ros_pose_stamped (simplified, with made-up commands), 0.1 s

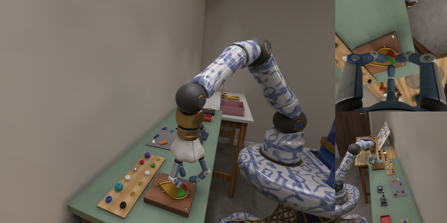R 437 334 60, 0 0 -100, -52 85 0, 21, tips 0 -18 132, 16 9 133, -16 9 132. Base. Camera 397 710 405, 24 -92 -32, -97 -25 1
pose: {position: {x: 0.4374, y: 0.3336, z: 0.0603}, orientation: {x: -0.271, y: 0.963, z: -0.001, w: 0.002}}
gripper: {position: 0.0210}
thumb: {thumb_x: 0.0000, thumb_y: -0.0184, thumb_z: 0.1324}
index: {index_x: 0.0163, index_y: 0.0094, index_z: 0.1328}
middle: {middle_x: -0.0159, middle_y: 0.0092, middle_z: 0.1325}
base: {forward: 0.0000, left: 0.0000, turn_left: 0.000}

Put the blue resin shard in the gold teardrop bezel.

pose: {position: {x: 0.4390, y: 0.3325, z: 0.0660}, orientation: {x: -0.263, y: 0.965, z: 0.003, w: 0.010}}
gripper: {position: 0.0244}
thumb: {thumb_x: 0.0000, thumb_y: -0.0214, thumb_z: 0.1324}
index: {index_x: 0.0183, index_y: 0.0104, index_z: 0.1328}
middle: {middle_x: -0.0179, middle_y: 0.0102, middle_z: 0.1324}
base: {forward: 0.0001, left: 0.0001, turn_left: 0.000}
